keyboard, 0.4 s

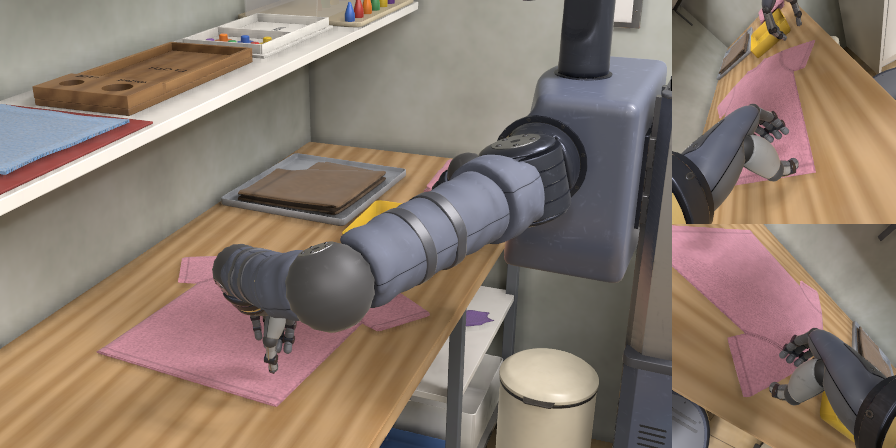R 119 722 1487, 1 100 0, -95 1 30, 42, tips 15 19 124, 21 76 125, 4 75 125, -12 76 122, -28 78 109. L -102 729 1212, 0 100 0, -24 1 -97, 41, tips 15 -19 124, 21 -75 125, 4 -75 125, -12 -76 122, -27 -78 110. Base. Camera 798, -1 39 92, 100 2 0

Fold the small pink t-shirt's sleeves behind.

R> d2 f20 s17 q2 L> a3 f17 s2 e3
